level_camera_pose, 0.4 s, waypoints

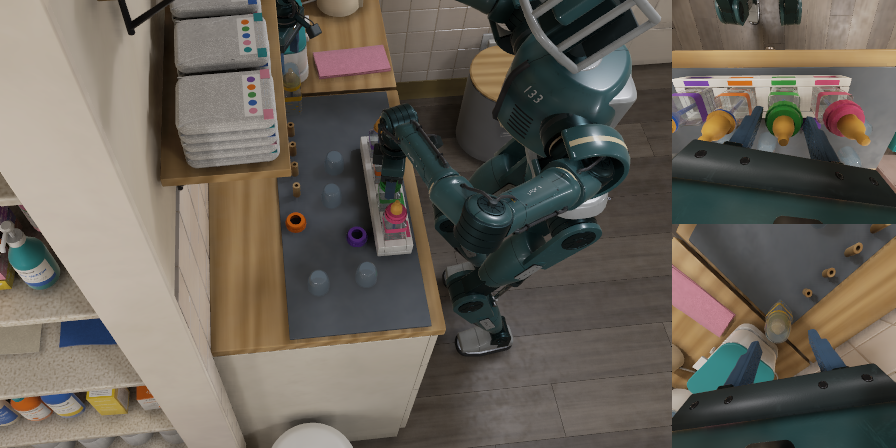R -100 1205 1199, 0 100 0, -40 0 -91, 66. L 140 1278 894, 0 100 0, -13 0 -99, 57. Base. Camera 2290, 1 85 52, 100 -1 0
R475801550500600500460500409066 L535820473500600500487500401057 B500500500

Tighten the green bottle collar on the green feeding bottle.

L535819473501600500568500427057
